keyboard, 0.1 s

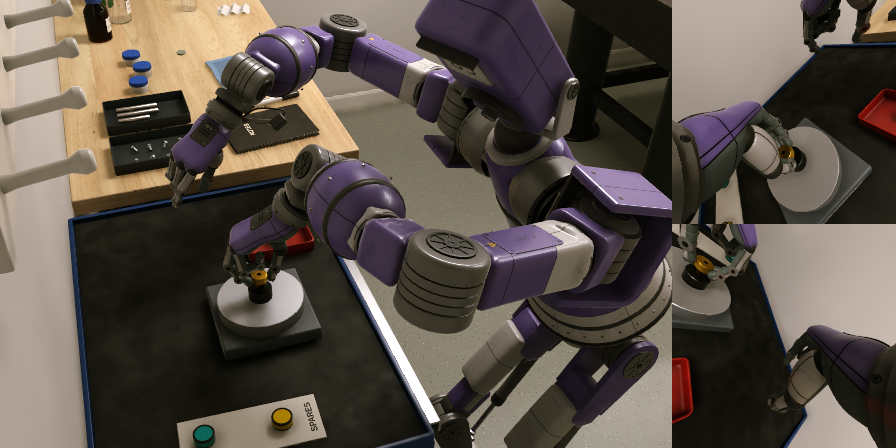R -256 763 1082, -33 94 8, -50 -10 -86, 35, tips 16 12 124, 15 81 125, 6 43 74, -10 40 66. L -126 795 906, 1 100 -1, 100 -1 5, 18, tips 16 -29 124, 24 -61 125, 6 -63 125, -10 -41 60. Base. Camera 888, 0 61 79, 100 1 0

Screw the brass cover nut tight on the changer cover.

L> e10 x15 thumb -1 -1 0 ring 0 -1 -2
